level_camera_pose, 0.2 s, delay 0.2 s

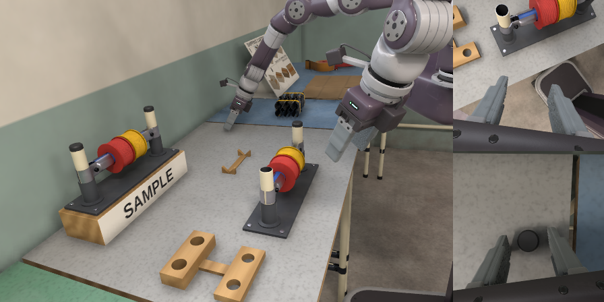R -36 455 1267, -50 86 9, 18 1 98, 52. L 185 261 551, -24 89 39, 85 0 52, 56. Base. Camera 476, -4 41 91, 99 10 0
R491614567450586509518501598052 L546565388476589539585500552056 B500500500

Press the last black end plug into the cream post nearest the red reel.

R491613567450586508518501598000
